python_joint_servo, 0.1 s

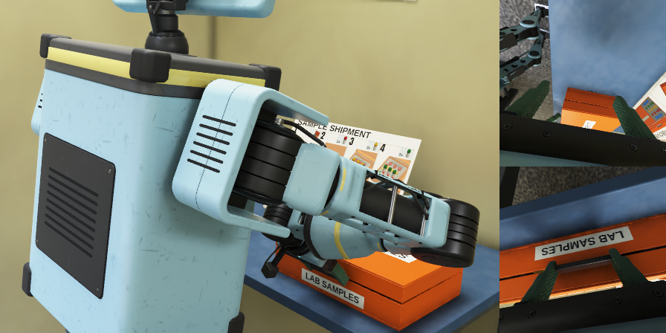R joints 75 26 -107 129 15 -97 107, 360 -74 72, 68 1 -74, -2 100 0, 80. L joints 78 68 -72 108 102 -76 -54, 414 297 178, 0 -41 -91, 100 0 0, 100. Torso joints 511. Base. Camera -514 -827 636, 63 72 -28, 76 -65 2
right.servo_j([1.306, 0.454, -1.869, 2.248, 0.259, -1.688, 1.867])
right.gripper.move(0.080)
left.servo_j([1.367, 1.187, -1.261, 1.877, 1.776, -1.328, -0.937])
left.gripper.move(0.100)
torso.move(0.511)
base.move(0.000, 0.000, 0.000)

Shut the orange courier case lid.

right.servo_j([1.300, 0.448, -1.872, 2.235, 0.256, -1.684, 1.865])
right.gripper.move(0.075)
left.servo_j([1.367, 1.188, -1.261, 1.876, 1.776, -1.327, -0.939])
